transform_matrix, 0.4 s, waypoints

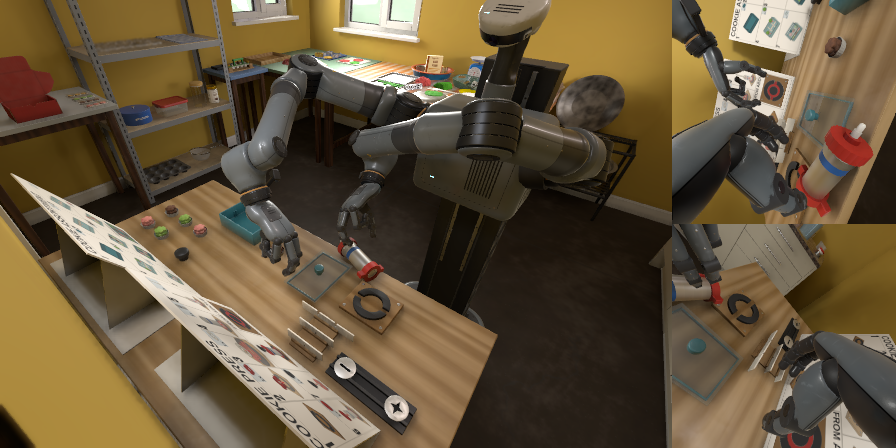R 584 -203 135, 22 0 -98, -4 100 -1, 60, tips 17 9 124, 27 85 125, 6 85 124, -13 40 67. L 363 -139 103, 24 50 -83, -96 27 -12, 66, tips 17 -6 124, 27 -88 124, 6 -88 125, -13 -40 67. Base. Camera 893 229 647, -60 -51 -62, -66 75 2
right matrix: -0.975 -0.045 0.216 0.584 -0.045 0.999 0.003 -0.203 -0.215 -0.007 -0.976 0.135; gripper: 0.060; thumb: 0.017 0.009 0.124; index: 0.027 0.085 0.125; middle: 0.006 0.085 0.124; ring: -0.013 0.040 0.067
left matrix: -0.161 -0.956 0.244 0.363 -0.826 0.266 0.497 -0.139 -0.540 -0.121 -0.833 0.103; gripper: 0.066; thumb: 0.017 -0.006 0.124; index: 0.027 -0.088 0.124; middle: 0.006 -0.088 0.125; ring: -0.013 -0.040 0.067
base: 0.000 0.000 0.000

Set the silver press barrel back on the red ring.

right matrix: -0.976 -0.045 0.215 0.584 -0.045 0.999 0.002 -0.203 -0.215 -0.007 -0.977 0.135; middle: 0.006 0.086 0.124
left matrix: -0.140 -0.947 0.290 0.367 -0.832 0.272 0.484 -0.134 -0.537 -0.173 -0.826 0.031; thumb: 0.017 -0.005 0.124
